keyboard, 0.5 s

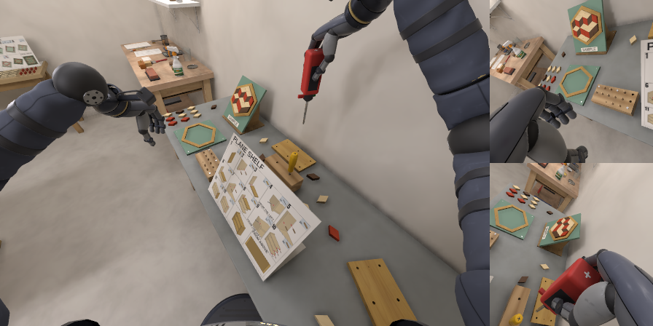R 192 181 503, -2 100 0, -31 -1 95, 33, tips 27 28 123, 20 78 126, 3 75 125, -12 63 120, -28 71 109. L -267 330 420, 0 100 0, -10 0 -100, 42, tips 15 -18 124, 21 -75 125, 4 -75 125, -13 -75 122, -28 -77 109. Base. Head 0 47. Camera 672, 0 73 68, 100 0 0

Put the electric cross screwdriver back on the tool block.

R> a16 f116 w30 q14 j3 x15 L> x1
